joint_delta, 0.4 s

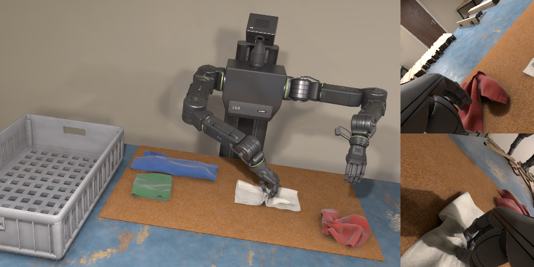R joints 82 9 -92 63 109 -54 -44, 557 89 13, 0 0 -100, 2 100 0, 2, tips 15 35 103, 18 54 105, 3 44 105, -11 45 102, -24 46 91. L joints 111 74 -111 103 81 -47 22, 559 352 127, 8 -3 -100, -98 20 -9, 41, tips 13 -13 104, 18 -66 106, 3 -66 105, -11 -66 102, -23 -67 92. Torso joints 620. Base. Camera 1856 -92 807, -91 -6 -41, -11 99 10

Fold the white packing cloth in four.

R535508497520517485522498t501521490i499487496m501491496r500499500l500499500 L500501500501499500500499t500500500i500500500m500500500r500500500l499500500
